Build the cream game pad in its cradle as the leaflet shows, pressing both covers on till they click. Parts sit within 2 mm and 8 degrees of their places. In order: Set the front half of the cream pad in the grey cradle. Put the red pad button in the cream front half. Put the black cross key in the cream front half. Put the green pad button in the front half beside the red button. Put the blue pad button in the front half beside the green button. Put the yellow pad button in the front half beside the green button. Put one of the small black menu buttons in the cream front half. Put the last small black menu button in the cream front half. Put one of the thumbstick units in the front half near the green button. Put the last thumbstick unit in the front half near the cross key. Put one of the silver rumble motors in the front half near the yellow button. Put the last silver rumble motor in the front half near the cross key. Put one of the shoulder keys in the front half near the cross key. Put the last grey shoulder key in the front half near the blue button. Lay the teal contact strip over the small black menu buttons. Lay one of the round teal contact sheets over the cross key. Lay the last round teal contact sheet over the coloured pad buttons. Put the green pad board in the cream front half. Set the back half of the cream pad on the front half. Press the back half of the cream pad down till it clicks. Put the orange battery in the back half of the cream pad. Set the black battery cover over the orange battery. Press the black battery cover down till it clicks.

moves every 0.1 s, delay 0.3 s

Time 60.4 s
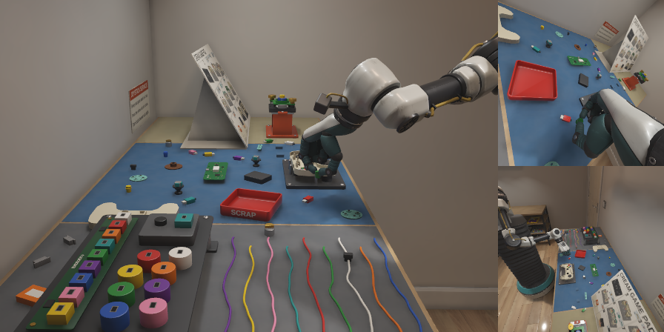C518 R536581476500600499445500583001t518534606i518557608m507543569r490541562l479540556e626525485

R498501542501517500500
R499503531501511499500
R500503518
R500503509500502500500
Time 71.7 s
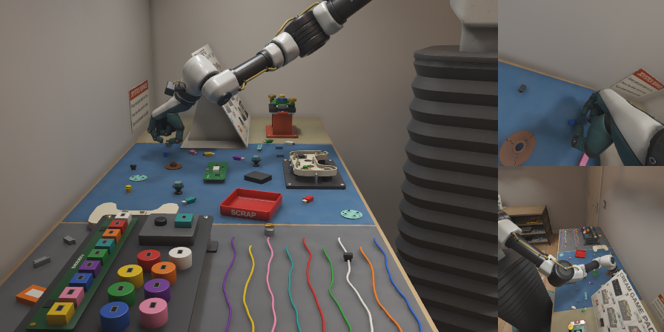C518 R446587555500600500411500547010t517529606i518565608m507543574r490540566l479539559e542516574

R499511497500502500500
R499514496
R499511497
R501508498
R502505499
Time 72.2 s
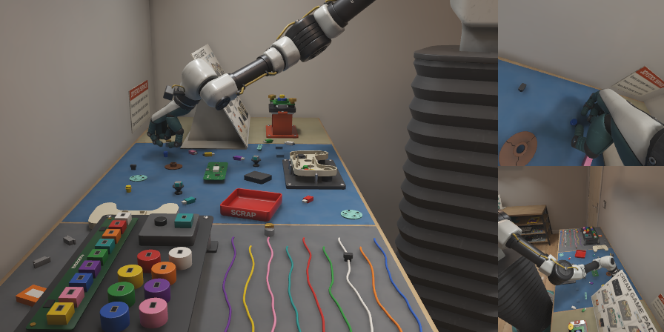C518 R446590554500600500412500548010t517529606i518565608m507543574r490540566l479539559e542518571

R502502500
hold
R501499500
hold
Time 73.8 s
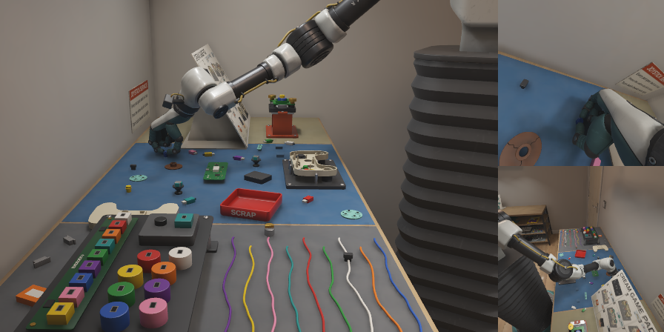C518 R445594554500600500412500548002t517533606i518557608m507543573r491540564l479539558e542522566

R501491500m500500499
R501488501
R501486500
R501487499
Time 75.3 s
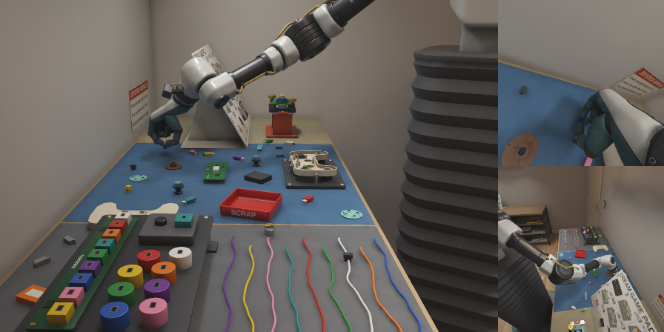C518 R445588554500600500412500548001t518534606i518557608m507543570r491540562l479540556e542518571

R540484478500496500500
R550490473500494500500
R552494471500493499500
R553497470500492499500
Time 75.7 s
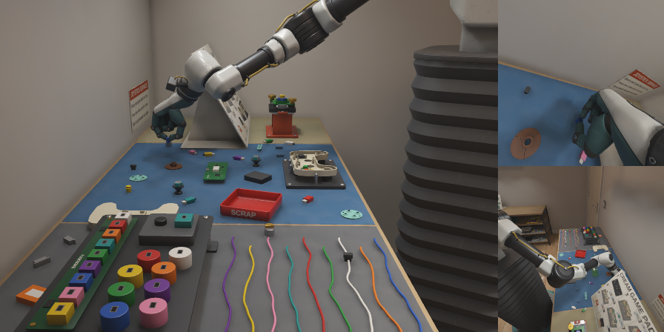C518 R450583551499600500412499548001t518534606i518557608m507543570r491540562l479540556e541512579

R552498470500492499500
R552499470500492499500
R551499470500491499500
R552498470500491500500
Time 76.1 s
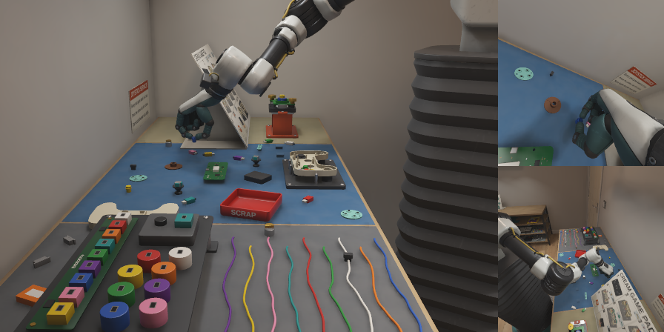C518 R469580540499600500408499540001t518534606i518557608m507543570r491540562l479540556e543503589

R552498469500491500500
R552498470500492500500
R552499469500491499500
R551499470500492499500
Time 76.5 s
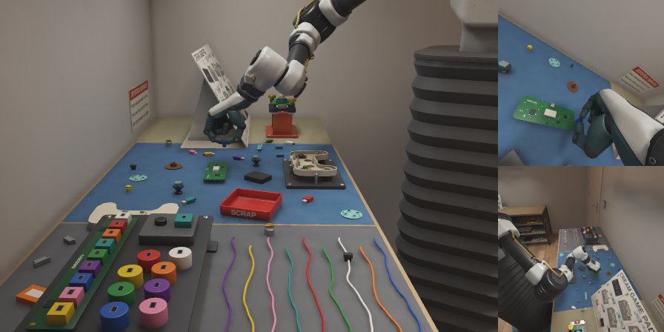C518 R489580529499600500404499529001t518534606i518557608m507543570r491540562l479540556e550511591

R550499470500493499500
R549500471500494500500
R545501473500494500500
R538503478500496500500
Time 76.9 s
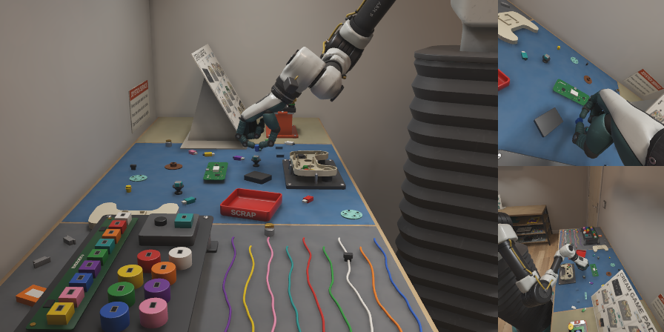C518 R506580519500600500402500519001t518534606i518557608m507543570r491540562l479540556e571531585

R529504483500497500500
R518505489
R510506494
R504504497
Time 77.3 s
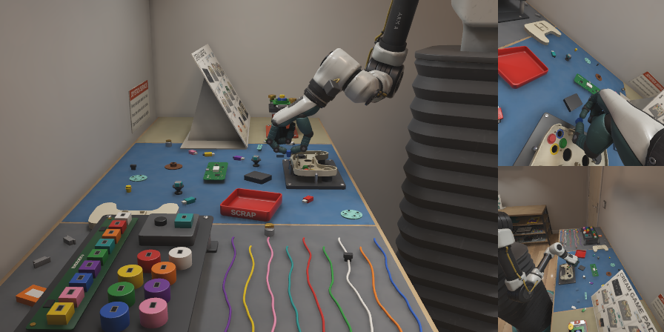C518 R524580509499600500401499511001t518534606i518557608m507543570r491540562l479540556e596545571

R502502498
R501500499
hold
hold
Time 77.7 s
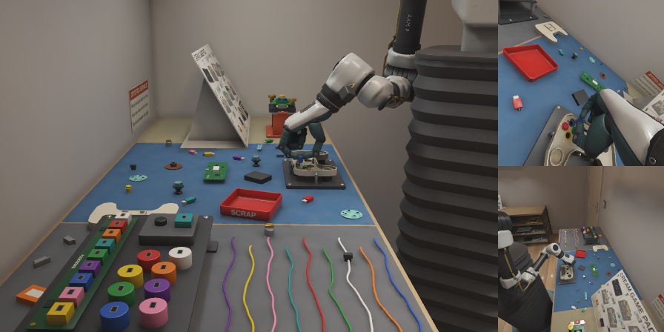C518 R531583505499600500400499509001t518534606i518557608m507543570r491540562l479540556e604546566

hold
R500499499
R500500499
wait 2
R500499499
hold
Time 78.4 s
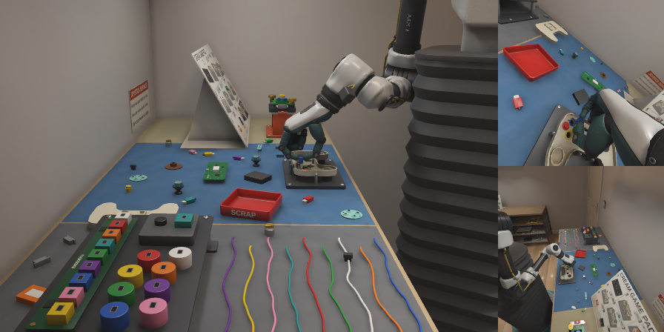C518 R531583505499600500400499509001t518534606i518557608m507543570r491540562l479540556e604546566

hold
R501504497
R501509496
R501508496
R501503497
hold
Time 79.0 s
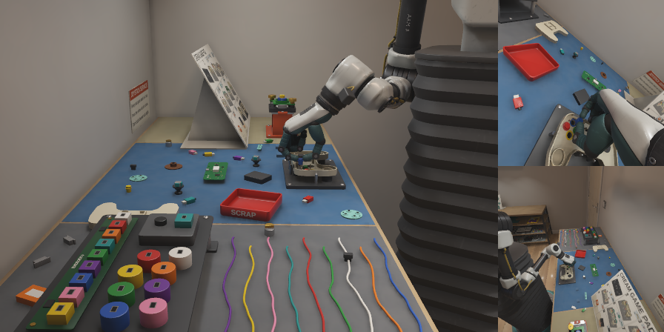C518 R531584505500600500400500509001t518534606i518557608m507543570r491540562l479540556e604546566

hold
R500499499
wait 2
R500501500
R499502500
R500503500
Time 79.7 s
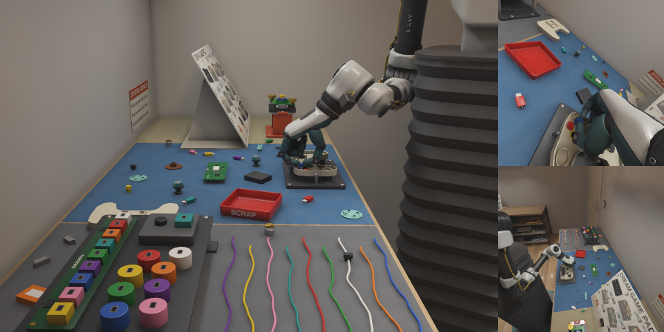C518 R531586504499600500400499509001t518534606i518557608m507543570r491540562l479540556e605547565

R501503499
hold
hold
hold
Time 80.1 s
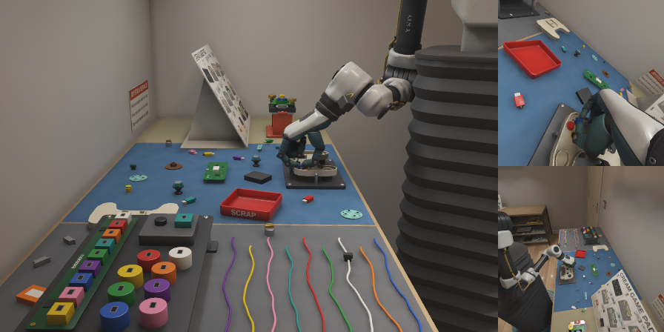C518 R530587504499600500400499509001t518534606i518557608m507543570r491540562l479540556e605547565

Rt499500500i500499500
Rt500499500i500499500
Rt500498500i500502500
hold
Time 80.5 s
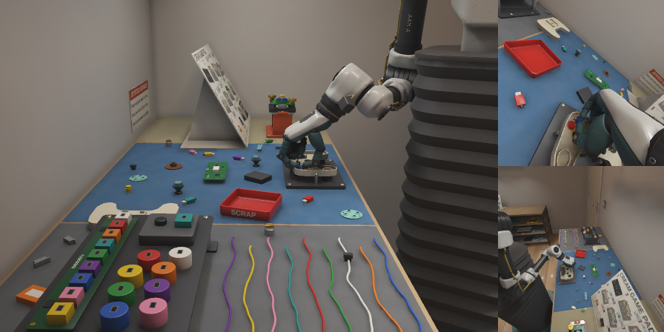C518 R530588504499600500400499509001t518534606i518557608m507543570r491540562l479540556e605547565

hold
Rt500501500
hold
hold
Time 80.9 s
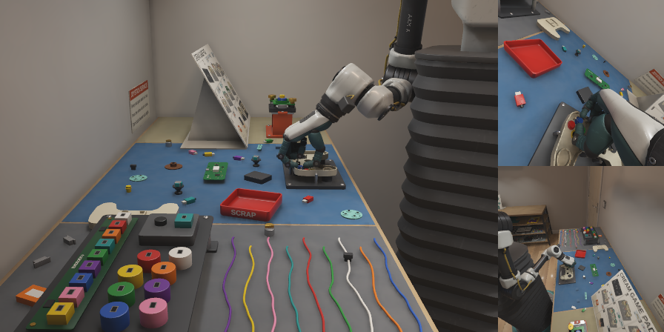C518 R531588504499600500400499509004t518532606i519558607m507543570r491540562l479540556e605547565

hold
R495490499i499501501
R488481499
R472477500i499502500m500500501r500500501l500500501
R458482500m500500502r500500502l500500502
R447490501i500501500l500499503
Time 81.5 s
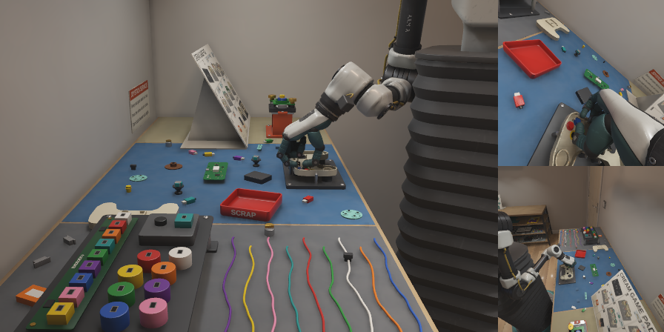C518 R530586504499600500400499509003t518533606i518559608m507543570r491540562l479540556e604547565

R444495501500501499500m500500502r500500502
R444497501m500500502r499500502
R444497501500501500500
R445498502500501501500m499501502
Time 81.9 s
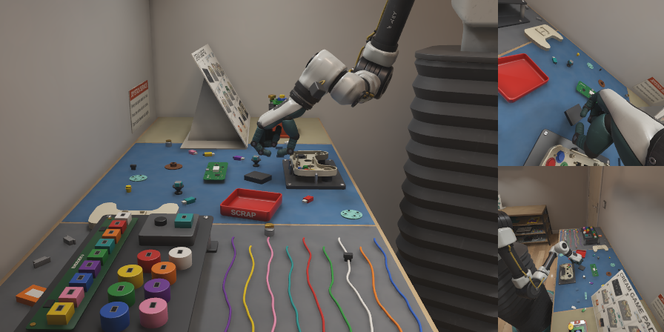C518 R513581505500600500400500509004t518533606i518561608m507543572r491540564l479540558e585544569

R445498502500501501500
R444498502
R443498501500501500500
R443498502
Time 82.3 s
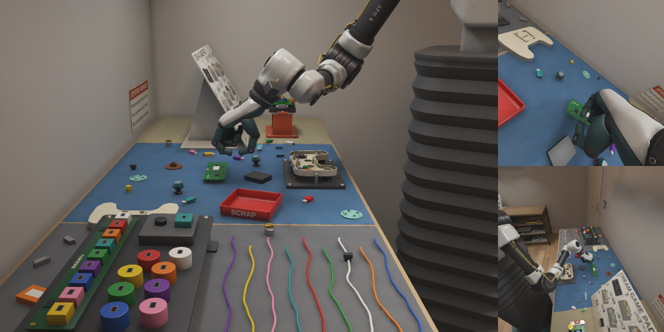C518 R494580506501600500401501510004t518533606i518561608m507543573r490540566l478539559e564536570

R445499501500501501500
R448500502
R453501501
R461502501
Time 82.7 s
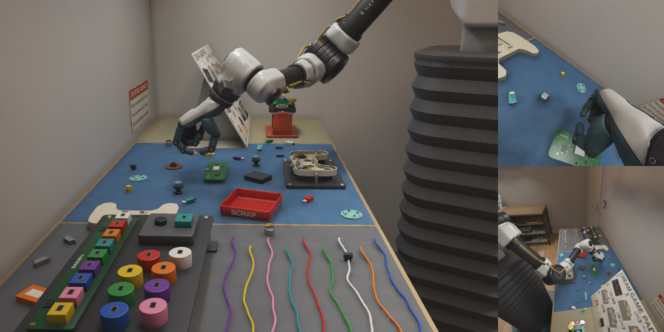C518 R469580507501600500401501512004t518533606i518561608m506544574r490540566l478539559e552531563

R470503500
R481505500
R491505500
R497504500
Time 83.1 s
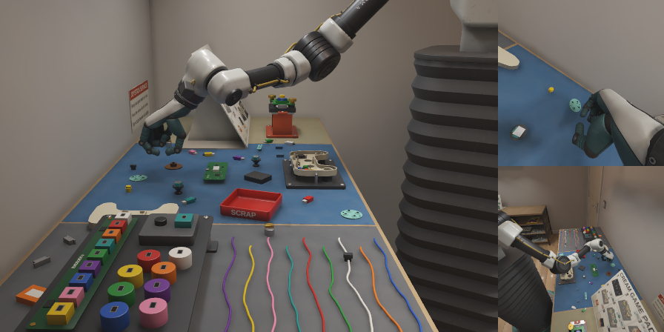C518 R451581508501600500401501512004t518533606i518561608m506544574r490540566l478539559e545528551

R500502500
hold
R502500500
hold
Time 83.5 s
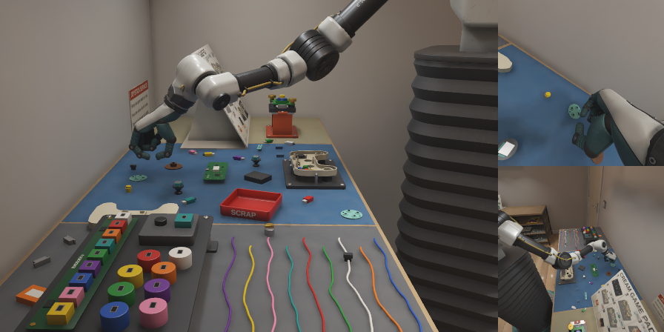C518 R446584508500600500401500512004t518533606i518561608m506544574r490540566l478539559e542527544

hold
hold
hold
hold
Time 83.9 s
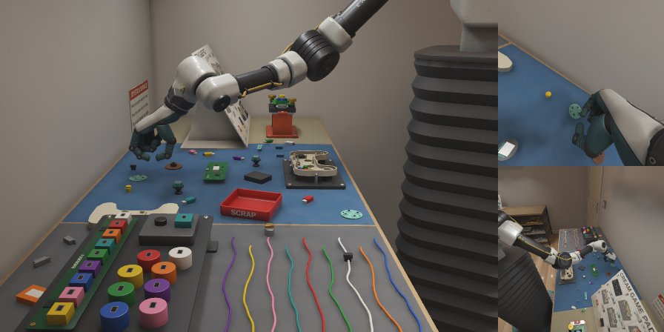C518 R446584508500600500401500512004t518533606i518561608m506544574r490540566l478539559e543527544

R502497501
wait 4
B506500500
B517501499
B529502498
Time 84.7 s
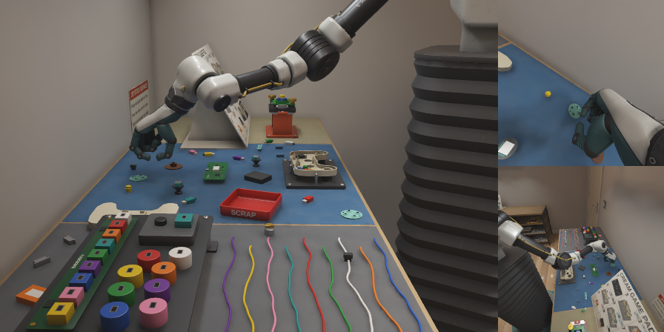C518 R447584508500600500401500512004t518533606i518561608m506544574r490540566l478539559e543527544

B537503497
B540503497
B537502498
B529502498
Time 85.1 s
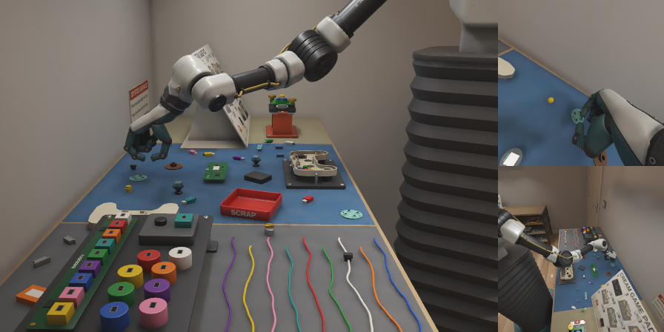C518 R443583503500600499401500513004t518533606i518561608m506544574r490540566l478539559e540527539

B518501499
hold
hold
hold
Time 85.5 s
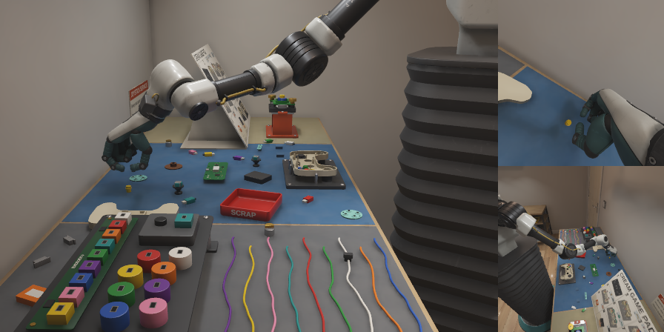C518 R436585490500600500401500513004t518533606i518561608m506544574r490540566l478539559e533527526

hold
hold
hold
hold
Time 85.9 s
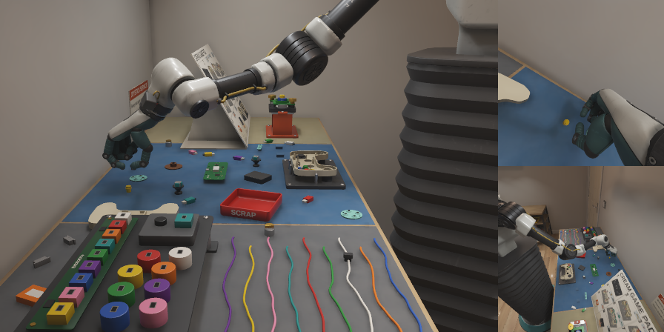C518 R436584491500600500401500513004t518533606i518561608m506544574r490540566l478539559e533527526

hold
hold
R502502500t500497500i500504500
R502506498t500496500
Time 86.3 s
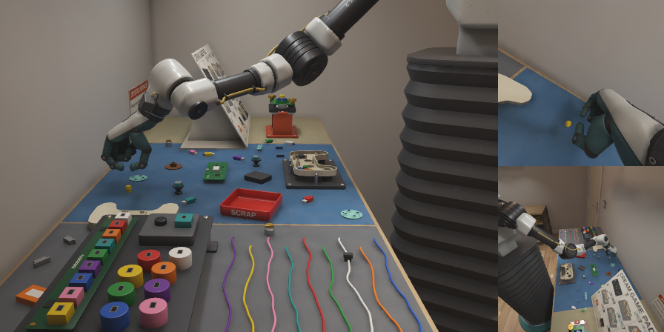C518 R436584490500600500401500513004t518533606i518561608m506544574r490540566l478539559e533527525

R502507498
R502503499
hold
hold
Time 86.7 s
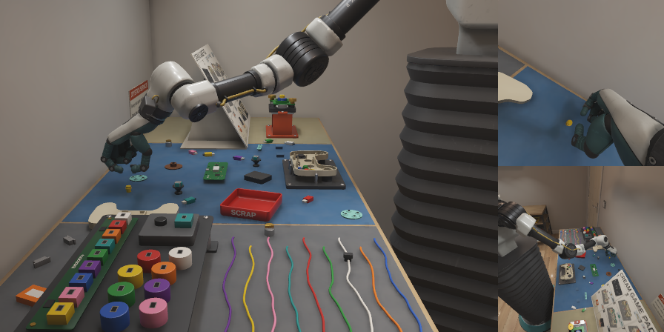C518 R436585490500600500401500513008t518531606i518564608m506544574r490540566l478539559e533527524

hold
R501505498
R501511496
R501514495
R501511497
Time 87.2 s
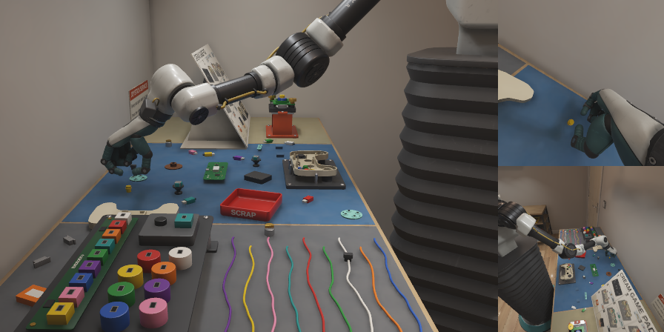C518 R436587490500600500401500513010t518529606i518565608m506544574r490540566l478539559e533528523

R501508499
R501504500
R501502501
hold
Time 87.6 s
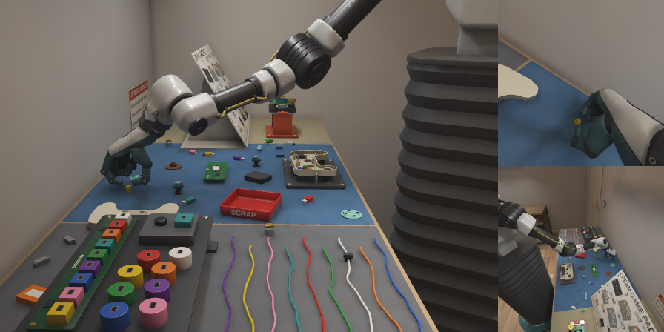C518 R436592488500600500401500513010t518529606i518565608m506544574r490540566l478539559e533528519

R502499500
hold
Rt500505500i500495500
hold
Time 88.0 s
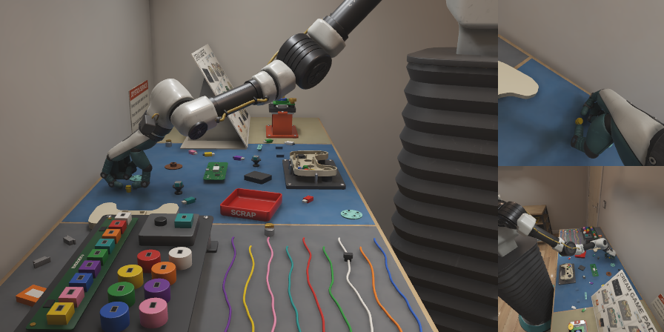C518 R436594488500600500401500513010t518529606i518565608m506544574r490540566l478539559e533528517

Ri500495500
Ri501494500
Rt500501500
Rt500497500
Rt500500499i500499498m500500499r500500499
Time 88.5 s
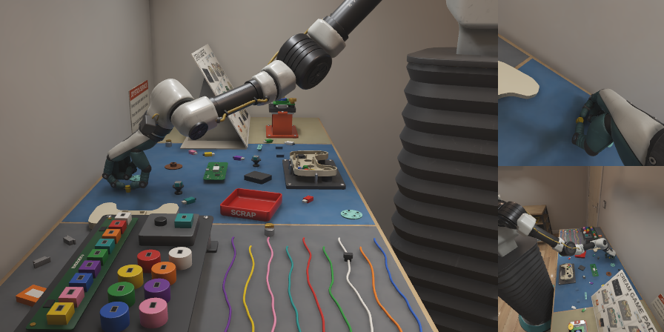C518 R436594488500600500401500513003t518534606i518560608m506544574r490540566l478539559e533528517

Rm500500497r500500498l501500498
Rt500503499i500498499r500500497
Rm500500497l500500498
R501496500r500501498l500501498
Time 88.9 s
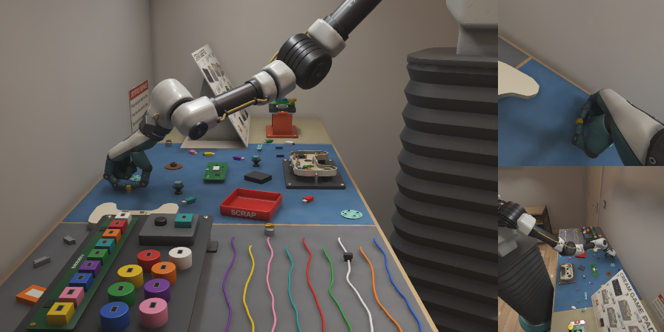C518 R436594488500600500401500513003t518533606i519557608m506544574r490540565l478539559e533528517

R502494500m500500498
R501490500
R502486501
R501481501
